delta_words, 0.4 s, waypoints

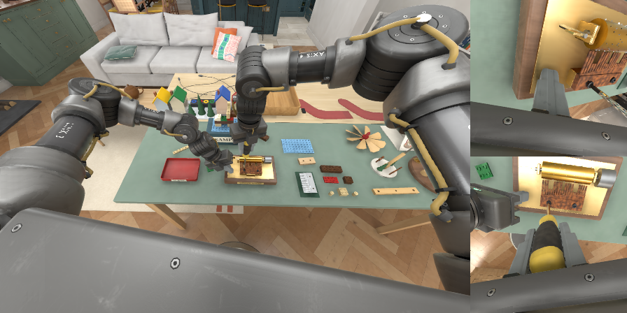R 41 453 359, 0 100 0, 95 0 32, 29. L -20 617 365, 48 88 -1, 88 -48 -3, 0. Base. Head 10 54. Camera 671, 0 81 58, 100 0 0

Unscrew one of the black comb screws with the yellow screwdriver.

R down 7 away 1 ccw 39 close 29 L down 6 tipaway 0 open 1 E499500
